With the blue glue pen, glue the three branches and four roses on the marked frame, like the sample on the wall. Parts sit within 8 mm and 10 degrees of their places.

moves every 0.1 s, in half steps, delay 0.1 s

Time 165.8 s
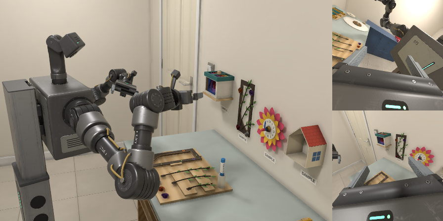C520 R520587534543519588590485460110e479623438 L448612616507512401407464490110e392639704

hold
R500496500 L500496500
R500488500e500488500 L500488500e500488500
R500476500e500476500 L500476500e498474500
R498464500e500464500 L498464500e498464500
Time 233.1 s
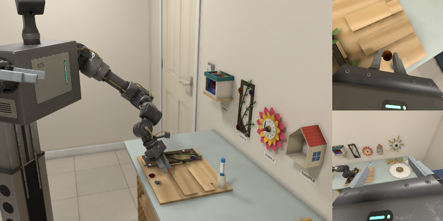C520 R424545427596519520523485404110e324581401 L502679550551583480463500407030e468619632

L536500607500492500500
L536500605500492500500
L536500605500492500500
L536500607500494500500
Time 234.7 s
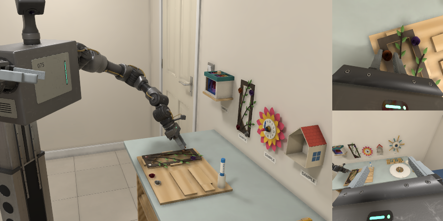C520 R424545427596519520523485404110e324581401 L524684619554583488479500402030e454600677

L500506500
L500512500
L500514500
L498512500
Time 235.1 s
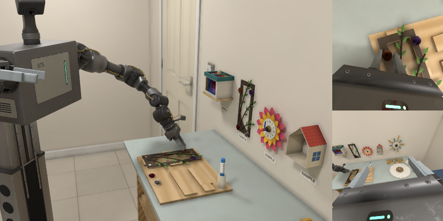C520 R424544427596519520523485404110e324581401 L525686619554583488479500402030e454601676

hold
L500502500
hold
hold
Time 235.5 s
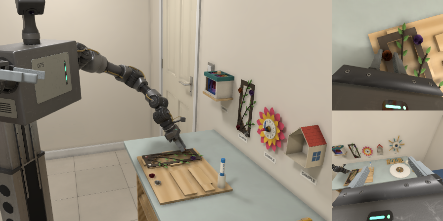C520 R424544427596519520523485404110e324581401 L524687619554583488479500402030e453602676

L500500500500500500509
hold
hold
hold
L500496500
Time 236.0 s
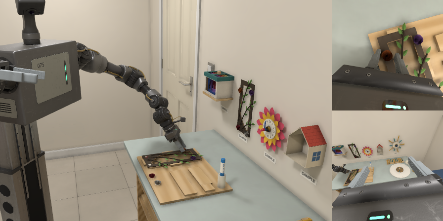C520 R424544427596519520523485404110e324581401 L524687619554583488479500402039e453602676

L500476498
L497458493
L483460473500502500500
L466472449500506502500
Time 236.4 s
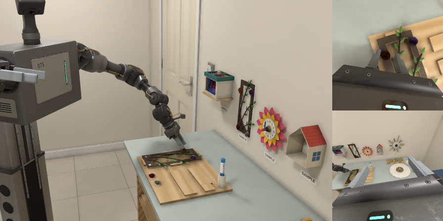C520 R424544427596519520523485404110e324581401 L524681617554583488479500402039e454600677

L455486431500508502500
L448496420500508500500
L445502415500508502500
L445502415500508502500
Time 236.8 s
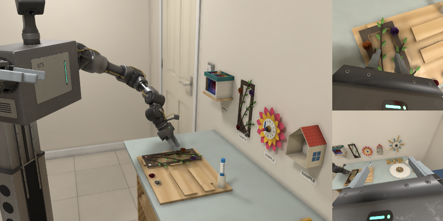C520 R424544427596519520523485404110e323581401 L513679602553583485473500404039e456602673

L445500415500508502500
L443500415500508502500
L443500415500508502500
L443502413500510502500
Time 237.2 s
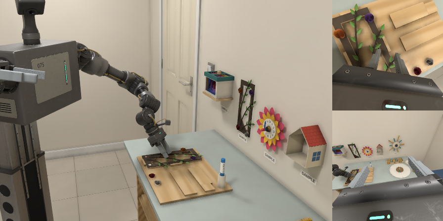C520 R424544427596519520523485404110e324581401 L501679583551584482468500405039e460610663

L445500415502508502500
L446500417502508500500
L451506422500508500500
L457514435500506502500
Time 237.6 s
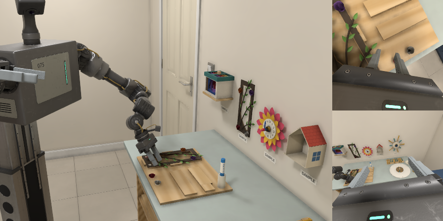C520 R424545427596519520523485404110e323581401 L489679564550584479461500408039e464618645

L473522462
L489528486
L498520498
L500506502500502500500
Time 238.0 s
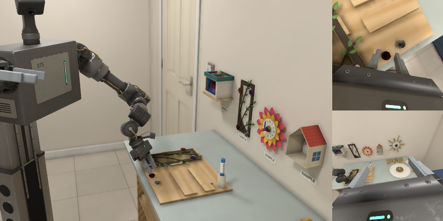C520 R424545427596519520523485404110e324581401 L485684557549585479460501408039e463623636

hold
hold
L500512500
L500524502
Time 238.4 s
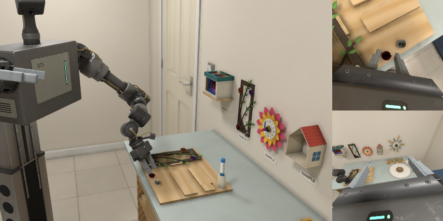C520 R424545427596519520523485404110e324581401 L485684557549585479459500409039e463623637

L500528502
L500524500498500500500
L500514500
hold
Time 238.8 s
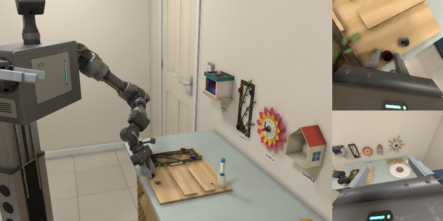C520 R424544428596519520523485404110e324581401 L485690557548585479459500409039e463623639

hold
hold
L500498500500500500494
hold
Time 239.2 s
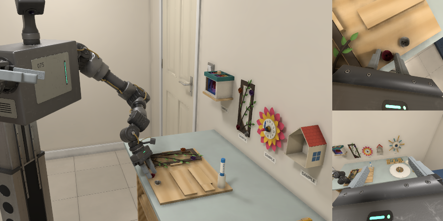C520 R424544427596519520523485404110e324581401 L485690557548585478459500409039e463623639

L500500500
hold
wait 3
L500500502500500500497
hold
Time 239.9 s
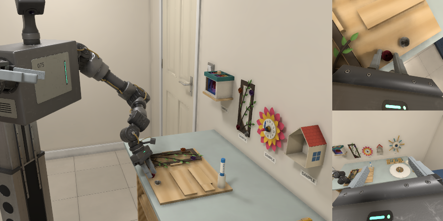C520 R424544427596519520523485404110e324581401 L485690557548585478459500409033e463623639

hold
hold
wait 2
L498478498
L498456500
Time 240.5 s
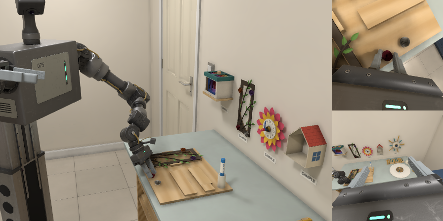C520 R424544427596519520523485404110e324581401 L485690557548585478459500409030e463622639

L497452515
L494460534e511484506
L489476561e505474546
L485492584
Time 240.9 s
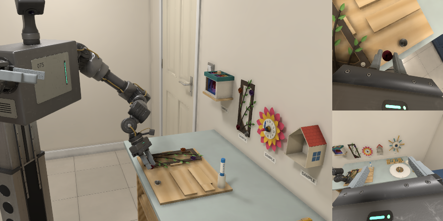C520 R424545427596519520523485404110e324581401 L484680562548585478459500409030e464622639

L481500595
L480500597
L479500595
L480500591
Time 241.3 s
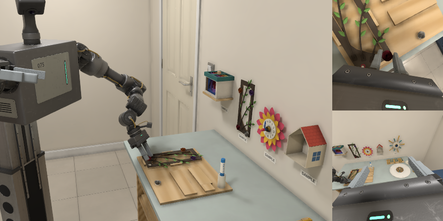C520 R424544428596519520523485404110e324581401 L479680583548585479459500409030e457615661

L484504580
L488508567
L494518542
L499524516
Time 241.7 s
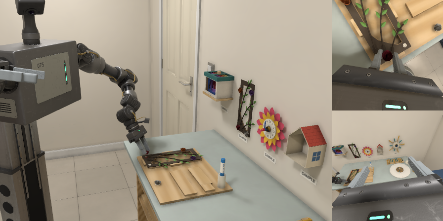C520 R424544427596519520523485404110e324581401 L476681599548585479459500409030e443607681

L500518502
L500506498
hold
hold
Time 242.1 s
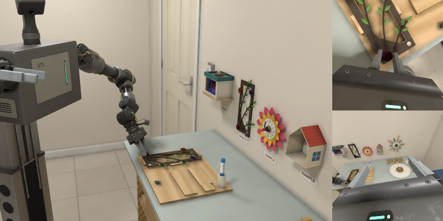C520 R424545427596519520523485404110e323581401 L476684600548585478459500409030e440607683

L500506502
L500512502
L500514502
L498512500
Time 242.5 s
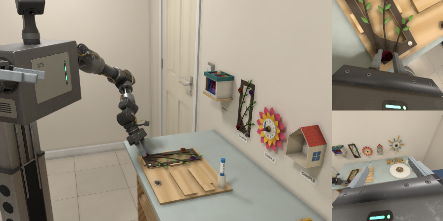C520 R424544427596519520523485404110e324581401 L476686600548585478459500409030e440608683

L498508500
hold
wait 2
L500500500500500500509
hold
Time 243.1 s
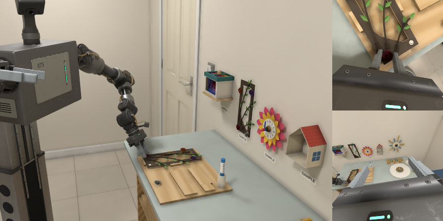C520 R424544427596519520523485404110e324581401 L476687600548585478459500409030e439609682

hold
hold
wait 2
L500488500
L502466498
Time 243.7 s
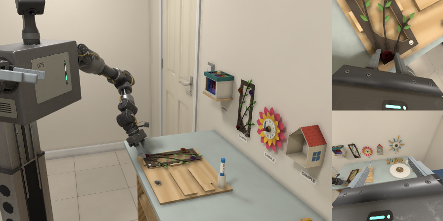C520 R424544427596519520523485404110e324581401 L476687600548585478459500409039e439609682

L505458483
L510466457
L518478432
L525492416
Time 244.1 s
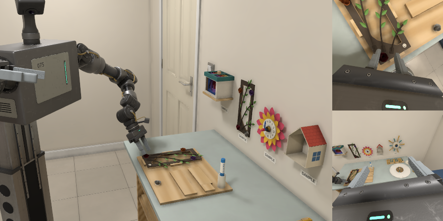C520 R424544428596519520523485404110e324581401 L477680596549585478459500409039e444608679

L527498407500500500500
L527500403
L525502404
L525502406e547522383
